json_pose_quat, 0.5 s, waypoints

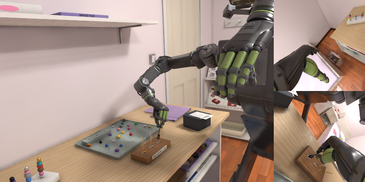R 338 -282 108, 25 16 -95, -52 85 1, 0, tips 15 38 124, 17 53 126, 7 43 71, -10 41 63, -22 39 57. L 509 227 403, 0 0 -100, -100 0 0, 96, tips 15 12 123, 21 -106 124, 4 -106 125, -13 -107 122, -28 -104 102. Base. Camera 933 502 511, -51 -83 -22, -84 53 -7
{"right": {"position": [0.338, -0.282, 0.108], "rotation": [0.144, -0.267, 0.952, 0.046], "gripper": 0.000, "thumb": [0.015, 0.038, 0.124], "index": [0.017, 0.053, 0.126], "middle": [0.007, 0.043, 0.071], "ring": [-0.010, 0.041, 0.063], "little": [-0.022, 0.039, 0.057]}, "left": {"position": [0.509, 0.227, 0.403], "rotation": [0.001, 0.707, -0.707, -0.001], "gripper": 0.096, "thumb": [0.015, 0.012, 0.123], "index": [0.021, -0.106, 0.124], "middle": [0.004, -0.106, 0.125], "ring": [-0.013, -0.107, 0.122], "little": [-0.028, -0.104, 0.102]}, "base": [0.000, 0.000, 0.000]}

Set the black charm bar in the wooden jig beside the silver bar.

{"right": {"position": [0.338, -0.282, 0.099], "rotation": [0.148, -0.251, 0.955, 0.059], "thumb": [0.015, 0.041, 0.123], "index": [0.017, 0.050, 0.125], "ring": [-0.010, 0.040, 0.064], "little": [-0.021, 0.039, 0.057]}, "left": {"position": [0.509, 0.228, 0.403]}, "base": [0.000, 0.000, 0.001]}
